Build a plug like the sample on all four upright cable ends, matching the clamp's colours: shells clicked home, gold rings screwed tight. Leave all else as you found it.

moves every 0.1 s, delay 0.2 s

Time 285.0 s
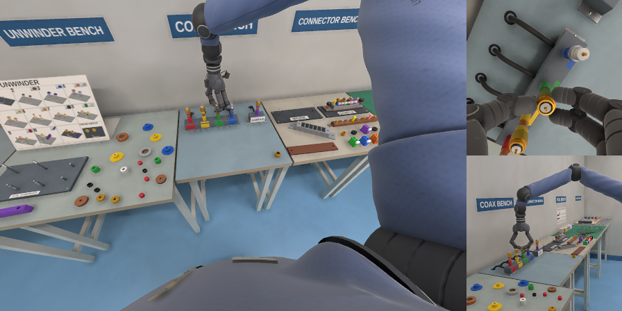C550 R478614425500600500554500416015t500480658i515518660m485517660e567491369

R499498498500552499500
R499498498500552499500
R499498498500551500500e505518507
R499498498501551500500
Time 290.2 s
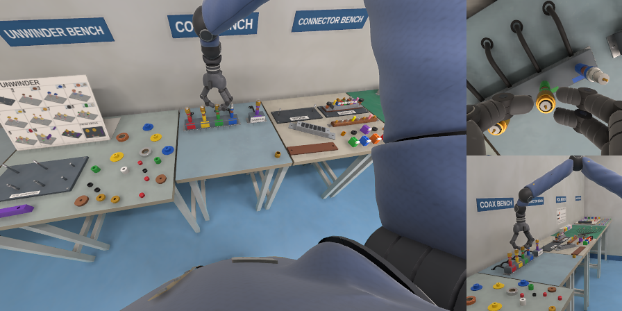C550 R478614424500600500596500474027t500475658i515524661m485524660e554474360

R500500497500449500500e485491493
R499500498500459500500e491498498
R499499499500478500500
hold
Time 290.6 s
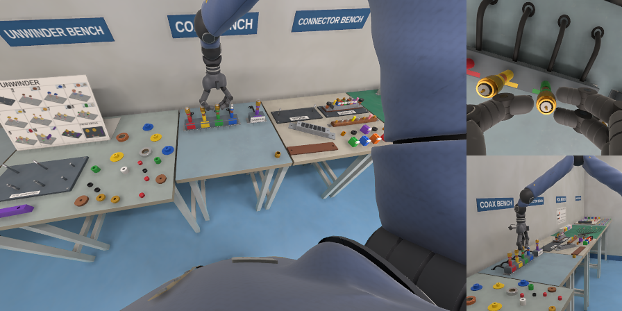C550 R478615424500600500588500548026t500475658i515524661m485524660e548468355

hold
Rt500504500i500496499m500497500e504507505
Rt500506500i500494499m500495500
Rm500495500
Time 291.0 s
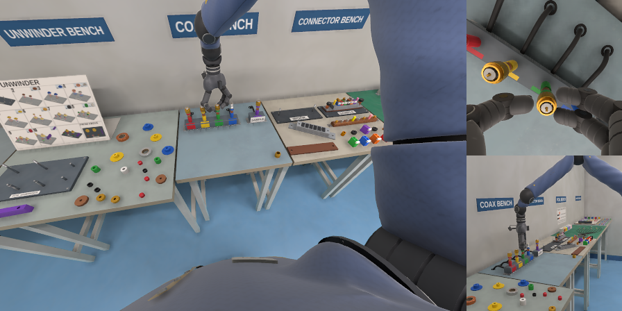C550 R478615424500600500577500564026t500475658i515524661m485524660e547467355

Ri500495500m500495500e503506505
R499499499500502500500t500498500i500501500m500495500
R499499499500506500500t500500499i500498499m500498499e510512509
R499499499500516500500t500507495i500493496m500494496e515518513
